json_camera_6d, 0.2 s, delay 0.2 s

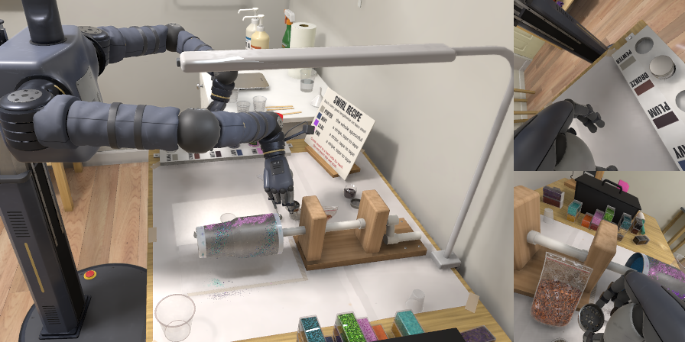R 91 90 1166, 21 79 58, 3 59 -81, 23, tips 15 19 125, 14 68 126, 7 45 64, -10 43 58, -22 41 52. L -120 -97 1385, 36 82 46, 87 -47 15, 56, tips 16 -11 124, 24 -82 126, 6 -83 126, -10 -40 66, -22 -39 60. Base. Camera 811, 3 -83 -56
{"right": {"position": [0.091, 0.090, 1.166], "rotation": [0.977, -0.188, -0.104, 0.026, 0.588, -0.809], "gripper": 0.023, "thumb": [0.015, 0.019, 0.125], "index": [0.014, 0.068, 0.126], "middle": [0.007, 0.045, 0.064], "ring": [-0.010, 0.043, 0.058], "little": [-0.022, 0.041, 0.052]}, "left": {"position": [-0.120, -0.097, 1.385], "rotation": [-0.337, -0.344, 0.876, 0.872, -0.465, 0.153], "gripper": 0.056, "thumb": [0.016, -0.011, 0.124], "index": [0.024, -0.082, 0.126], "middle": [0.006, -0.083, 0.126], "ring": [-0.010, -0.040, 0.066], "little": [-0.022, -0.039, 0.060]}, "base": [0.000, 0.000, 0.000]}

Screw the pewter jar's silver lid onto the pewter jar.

{"right": {"position": [0.094, 0.053, 1.165], "rotation": [0.958, -0.285, 0.020, 0.233, 0.739, -0.632], "gripper": 0.007, "thumb": [0.015, 0.030, 0.123], "index": [0.016, 0.058, 0.123], "middle": [0.007, 0.045, 0.064], "ring": [-0.010, 0.043, 0.058], "little": [-0.021, 0.041, 0.052]}, "left": {"position": [-0.066, -0.093, 1.323], "rotation": [-0.073, -0.181, 0.981, 0.847, -0.530, -0.035], "gripper": 0.057, "thumb": [0.016, -0.011, 0.124], "index": [0.024, -0.081, 0.126], "middle": [0.006, -0.083, 0.126], "ring": [-0.010, -0.040, 0.066], "little": [-0.021, -0.039, 0.060]}, "base": [0.000, 0.000, 0.000]}
